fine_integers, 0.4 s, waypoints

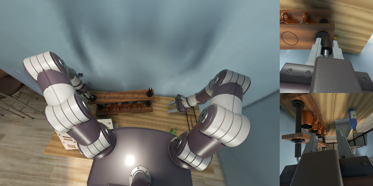R 353 -179 267, -2 68 -73, -99 -9 -6, 46. L 373 446 317, 0 1 -100, 1 100 1, 26. Base. Camera 12 7 973, 54 5 -84, 9 -100 0
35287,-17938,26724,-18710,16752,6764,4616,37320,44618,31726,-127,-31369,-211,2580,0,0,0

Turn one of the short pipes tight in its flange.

36188,-16848,29724,-22650,11421,4795,4616,37576,44039,31926,-235,-31408,-166,1294,11,8,-6
